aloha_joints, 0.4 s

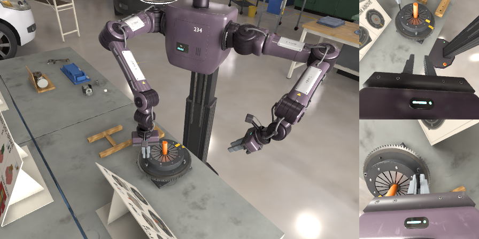R joints 94 2 -129 79 -52 10 -48, 483 -13 143, 0 -1 -100, 60 -80 1, 6. L joints 59 91 -81 106 -58 36 16, 359 326 252, 0 -67 -74, -100 0 0, 24. Torso joints 889. Base. Camera 1138 446 951, -72 -34 -61, -46 89 5
[1.038, 1.597, -1.416, 1.849, -1.009, 0.625, 0.286, 0.22, 1.636, 0.041, -2.258, 1.380, -0.907, 0.176, -0.837, 0.05, 0.889, 0.000, 0.000, 0.000]

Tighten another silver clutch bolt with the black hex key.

[1.043, 1.601, -1.413, 1.853, -1.014, 0.627, 0.288, 0.22, 1.649, 0.039, -2.267, 1.391, -0.895, 0.182, -1.749, 0.00, 0.886, 0.000, 0.000, 0.000]
